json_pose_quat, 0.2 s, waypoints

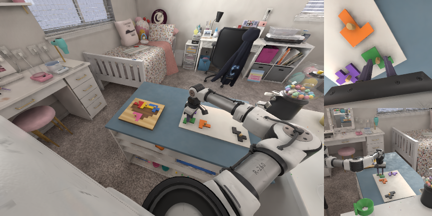R 741 68 35, 1 -1 -100, -96 29 -1, 32. Base. Camera 244 35 593, 64 31 -71, 43 -90 0
{"arm": {"position": [0.741, 0.068, 0.035], "rotation": [0.001, 0.596, -0.803, 0.007], "gripper": 0.032}, "base": [0.000, 0.000, 0.000]}

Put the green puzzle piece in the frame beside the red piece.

{"arm": {"position": [0.741, 0.068, 0.033]}}
